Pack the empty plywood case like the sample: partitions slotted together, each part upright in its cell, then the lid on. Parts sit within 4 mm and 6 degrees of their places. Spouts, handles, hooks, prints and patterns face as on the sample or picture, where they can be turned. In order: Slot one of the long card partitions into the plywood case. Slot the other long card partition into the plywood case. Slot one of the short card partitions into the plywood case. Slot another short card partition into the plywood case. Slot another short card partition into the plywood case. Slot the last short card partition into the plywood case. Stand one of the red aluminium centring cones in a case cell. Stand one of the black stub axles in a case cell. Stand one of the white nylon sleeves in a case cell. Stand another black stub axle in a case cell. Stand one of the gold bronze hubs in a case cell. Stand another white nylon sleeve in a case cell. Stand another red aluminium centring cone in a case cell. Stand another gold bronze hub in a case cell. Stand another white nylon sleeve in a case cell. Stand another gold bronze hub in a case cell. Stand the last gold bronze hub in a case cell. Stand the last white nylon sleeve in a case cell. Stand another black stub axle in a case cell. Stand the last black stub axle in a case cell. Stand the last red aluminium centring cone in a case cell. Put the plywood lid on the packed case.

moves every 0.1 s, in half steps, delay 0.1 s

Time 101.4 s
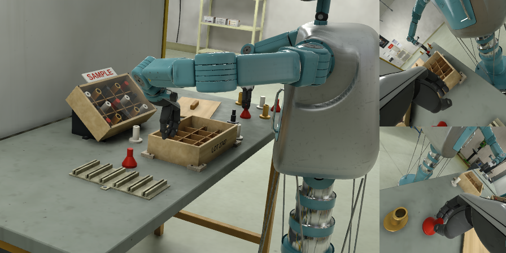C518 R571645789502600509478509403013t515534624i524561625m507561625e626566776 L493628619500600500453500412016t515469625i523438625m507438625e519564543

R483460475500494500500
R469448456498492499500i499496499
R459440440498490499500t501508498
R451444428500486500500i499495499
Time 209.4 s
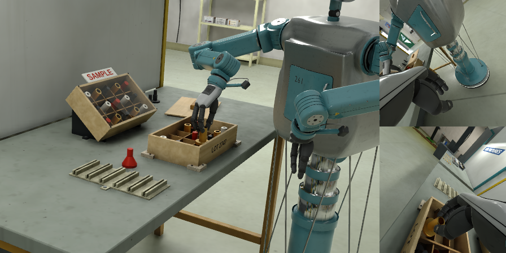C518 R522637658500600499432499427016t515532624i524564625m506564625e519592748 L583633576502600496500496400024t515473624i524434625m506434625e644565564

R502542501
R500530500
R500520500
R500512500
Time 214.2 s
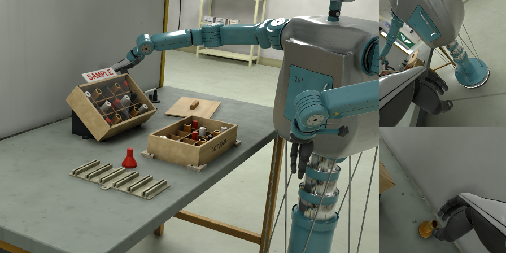C518 R435640785500600500402500522029t515525624i524569625m506569625e530576786 L583633576502600496500496400024t515473624i524434625m506434625e644565564

hold
R498514499
R498526499
R498532499
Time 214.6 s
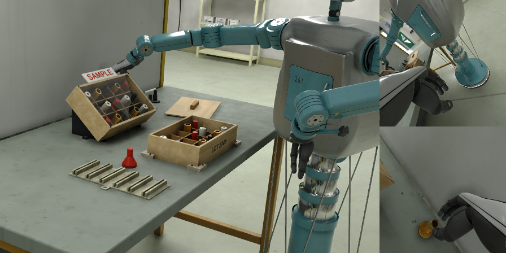C518 R435642785500600500402500522029t515525624i524569625m506569625e529578785 L583633576502600496500496400024t515473624i524434625m506434625e644565564

R500528500500502500500
R498516499
hold
hold
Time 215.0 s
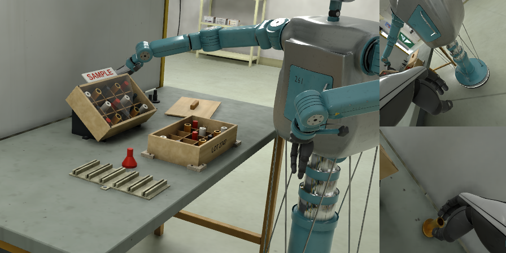C518 R434647785500600500403500523029t515525624i524569625m506569625e528580783 L583633576502600496500496400024t515473624i524434625m506434625e644565564

Rt500503500i500498500m500498500
Rt500506500i500496500m500495500
Ri500496500
Rt500505500i500496500m500495500
Rt500505500i500496500m500495500
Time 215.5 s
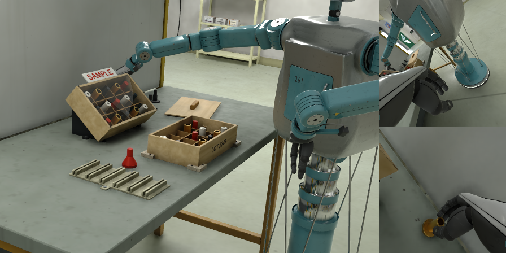C518 R434647785500600500403500523021t515529625i524566625m506565625e528580783 L583633576502600496500496400024t515473624i524434625m506434625e644565564

Rt500499500i500495500m501500500
Rt500503499i500499500m500499499
Rt501510497i499498499m500496498
Rt501516495i499496498m500493497
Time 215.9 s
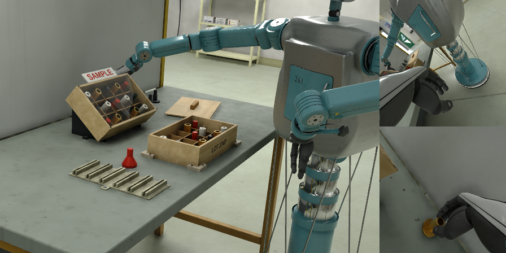C518 R434647785500600500403500523019t515529625i524563626m506564625e528580783 L583633576502600496500496400024t515473624i524434625m506434625e644565564

Rt501512496m500495498
Rt501511497m500494498
hold
hold
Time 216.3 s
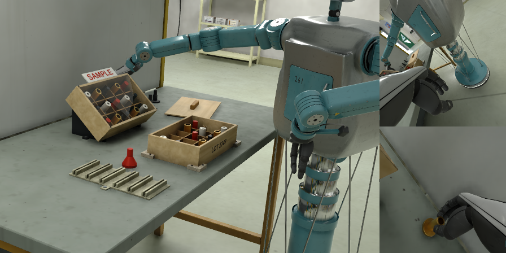C518 R434647785500600500403500523017t515531624i524564625m507563625e528580783 L583633576502600496500496400024t515473624i524434625m506434625e644565564

R500492500t501512497i499495499
R503484499
R510472491500496500500i499494499
R521464478498490499500t501512496
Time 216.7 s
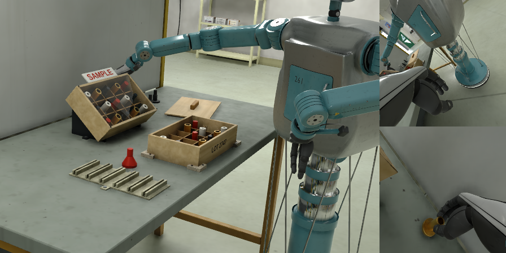C518 R435645785500600501403500523017t516532624i524564625m507563625e530578785 L583633576502600496500496400024t515473624i524434625m506434625e644565564

R536450463498484499500t501513496i499493498m499493497
R551440450500480500500t501515495i499492497m499492497
R558434443500478500500
R561432442498476499500
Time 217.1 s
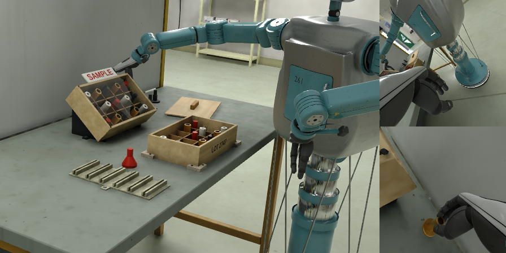C518 R444634776500600501401500510016t516532624i524564625m506563625e537570796 L583633576502600496500496400024t515473624i524434625m506434625e644565564

R560432439498476499500i499493498
R560432439498476499500
R557432436498476499500
R555434435500474500500
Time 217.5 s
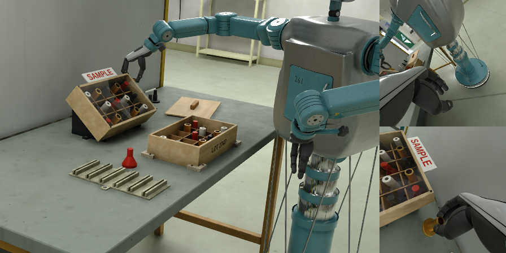C518 R456619763499600500400499493016t516532624i524564625m506563625e544564802 L583633576502600496500496400024t515473624i524434625m506434625e644565564

R554442432501474498500
R554456428499474497500
R554482419498472499500
R554504413498470499500
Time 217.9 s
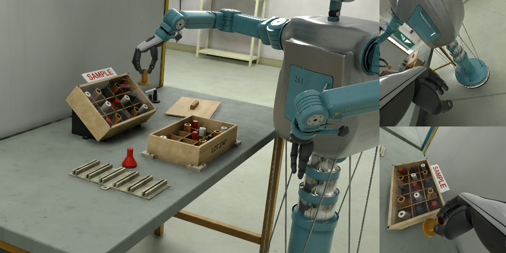C518 R468609747500600500404500473016t516532624i524564625m506563625e546562803 L583633576502600496500496400024t515473624i524434625m506434625e644565564

R552518407498468499500
R549522406500468500500
R545522404501468498500
R541522402499470497500
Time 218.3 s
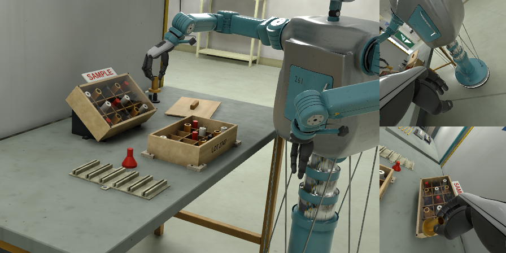C518 R479613727499600500413500452016t516532624i524564625m506563625e540566799 L583633576502600496500496400024t515473624i524434625m506434625e644565564

R540522402498470499500e462524463
R539522403500468500500e458522453
R535520402500468500500
R531522400500470500500
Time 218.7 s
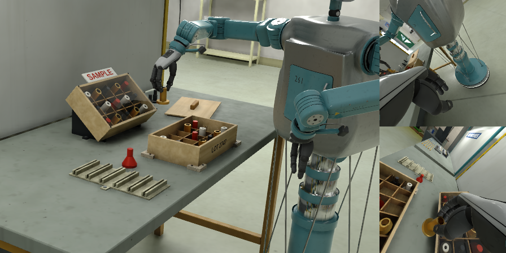C518 R487617706500600500426500432016t516532624i524564625m506563625e531572789 L583633576502600496500496400024t515473624i524434625m506434625e644565564

R530522399498472499500
R527522400498470499500
R522520407500472500500
R520516417499476502500
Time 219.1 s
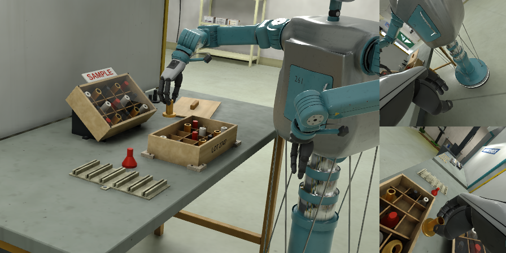C518 R493622684501600500443500418016t516532624i524564625m506563625e522579773 L583633576502600496500496400024t515473624i524434625m506434625e644565564

R514512438499482502500
R507508459498488499500t500514496i499492498
R503502479
hold
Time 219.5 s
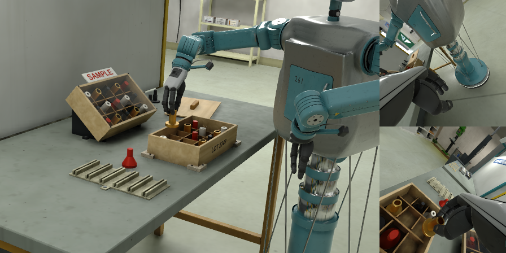C518 R496625672501600500454500411016t515532624i524564625m506563625e520582765 L583633576502600496500496400024t515473624i524434625m506434625e644565564

hold
hold
hold
R500512500499500502500
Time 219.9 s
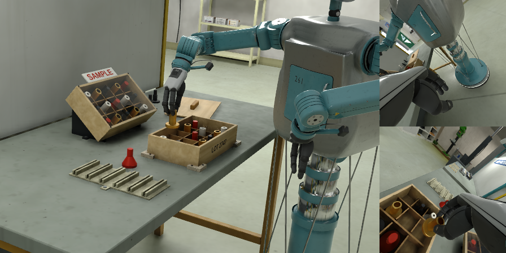C518 R496625672501600500453500411016t515532624i524563625m506563625e520582765 L583633576502600496500496400024t515473624i524434625m506434625e644565564

R502526501
R501544503e505510504
R499554502
R500558500
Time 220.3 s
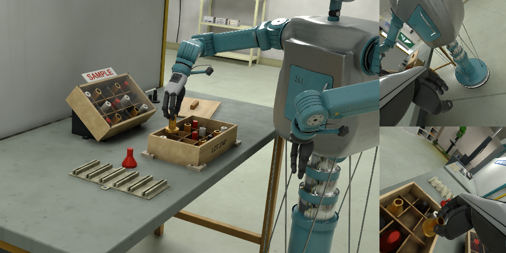C518 R496632672500600499454499411016t515532624i524563625m506563625e521584765 L583633576502600496500496400024t515473624i524434625m506434625e644565564

R500554500
R500542500
R500530500
R502520501
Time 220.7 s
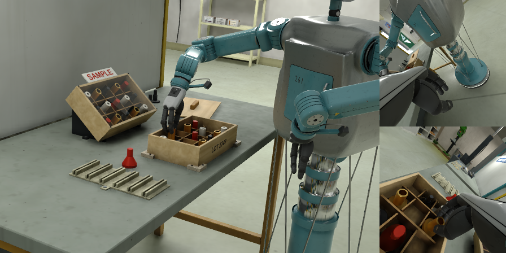C518 R496643672500600499454499411016t515532624i524563625m506563625e522589765 L583633576502600496500496400024t515473624i524434625m506434625e644565564

R500512500
hold
hold
hold
